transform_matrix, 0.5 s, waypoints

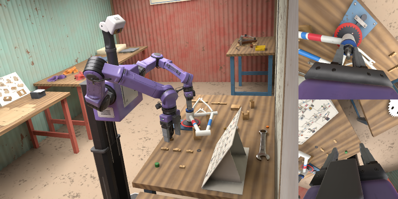R 470 -280 282, 0 0 -100, -39 -92 0, 69. L 379 362 150, 0 0 -100, -43 90 0, 29. Base. Camera 889 -1399 933, -39 85 -35, 92 37 -13
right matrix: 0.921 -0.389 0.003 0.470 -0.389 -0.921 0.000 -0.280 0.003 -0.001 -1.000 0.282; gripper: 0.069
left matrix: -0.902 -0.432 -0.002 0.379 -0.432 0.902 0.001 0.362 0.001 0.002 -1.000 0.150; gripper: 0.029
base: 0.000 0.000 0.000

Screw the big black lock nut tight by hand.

right matrix: 0.921 -0.389 0.004 0.470 -0.389 -0.921 -0.004 -0.280 0.005 0.002 -1.000 0.282
left matrix: -0.980 -0.198 -0.002 0.378 -0.198 0.980 0.002 0.361 0.001 0.002 -1.000 0.149; gripper: 0.000
